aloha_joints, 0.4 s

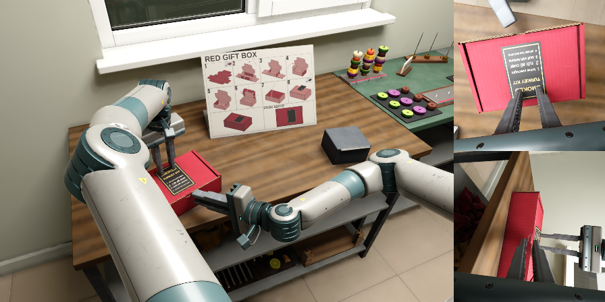R joints 62 21 -92 115 -13 -64 -2, 653 104 73, 83 50 -25, 26 5 96, 12. L joints 102 11 -125 52 -61 72 43, 795 146 86, 4 0 -100, -17 98 0, 28. Torso joints 616. Base. Camera 116 296 751, 66 -35 -67, -47 -88 0
[1.789, 0.197, -2.177, 0.907, -1.063, 1.256, 0.746, 0.22, 1.075, 0.365, -1.608, 2.001, -0.234, -1.123, -0.034, 0.09, 0.616, 0.000, 0.000, 0.000]

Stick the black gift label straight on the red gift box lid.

[1.830, 0.249, -2.186, 1.088, -1.096, 1.200, 0.856, 0.22, 1.070, 0.323, -1.605, 1.947, -0.221, -1.113, -0.040, 0.09, 0.616, 0.000, 0.000, 0.000]
